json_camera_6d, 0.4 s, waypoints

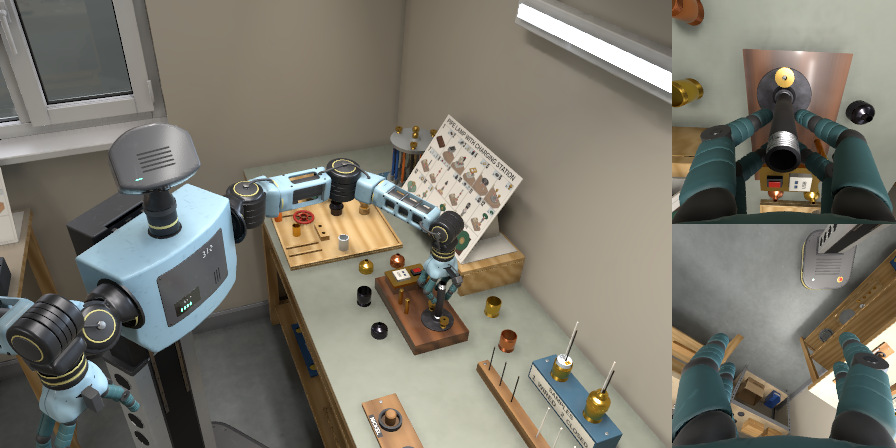R -365 309 843, 0 80 60, 51 -51 69, 112, tips 19 -66 131, 19 66 131, -19 66 131, -19 -66 131. L 272 186 1522, 0 80 60, -93 21 -28, 22, tips 18 19 130, 19 -19 131, -19 -11 128, -19 12 128. Base. Camera 1175, 0 -80 -59
{"right": {"position": [-0.365, 0.309, 0.843], "rotation": [-0.862, -0.305, 0.405, 0.507, -0.512, 0.693], "gripper": 0.112, "thumb": [0.019, -0.066, 0.131], "index": [0.019, 0.066, 0.131], "middle": [-0.019, 0.066, 0.131], "ring": [-0.019, -0.066, 0.131]}, "left": {"position": [0.272, 0.186, 1.522], "rotation": [0.356, 0.559, -0.749, -0.935, 0.214, -0.284], "gripper": 0.022, "thumb": [0.018, 0.019, 0.130], "index": [0.019, -0.019, 0.131], "middle": [-0.019, -0.011, 0.128], "ring": [-0.019, 0.012, 0.128]}, "base": [0.000, 0.000, 0.000]}

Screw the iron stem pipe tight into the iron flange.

{"right": {"position": [-0.365, 0.309, 0.843], "rotation": [-0.862, -0.304, 0.406, 0.507, -0.512, 0.693], "gripper": 0.112, "thumb": [0.019, -0.066, 0.131], "index": [0.019, 0.066, 0.131], "middle": [-0.019, 0.066, 0.131], "ring": [-0.019, -0.066, 0.131]}, "left": {"position": [0.261, 0.194, 1.512], "rotation": [0.978, 0.126, -0.169, -0.211, 0.583, -0.784], "gripper": 0.024, "thumb": [0.018, 0.020, 0.131], "index": [0.019, -0.020, 0.131], "middle": [-0.019, -0.020, 0.131], "ring": [-0.019, 0.020, 0.131]}, "base": [0.000, 0.000, 0.000]}
